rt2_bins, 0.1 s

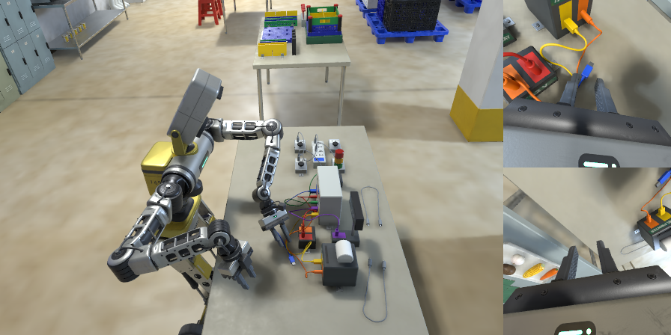R 373 -439 239, 33 0 -94, 29 95 10, 34. L 441 -123 69, 51 -51 -70, -71 -71 0, 29. Base. Camera 586 -1123 1208, -20 77 -60, 98 20 -7

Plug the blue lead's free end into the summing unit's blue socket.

0 128 128 128 128 128 128 177 128 128 128 128 128 128 188 128 128 128
